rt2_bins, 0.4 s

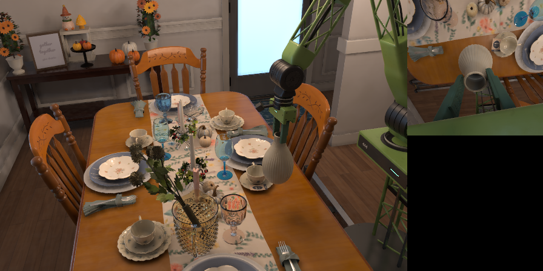R 628 66 1086, 4 1 -100, 12 -99 0, 45. Camera 1071 1149 1772, -13 -86 -50, -98 18 -4

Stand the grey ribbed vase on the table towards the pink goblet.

0 91 179 85 128 129 155 169
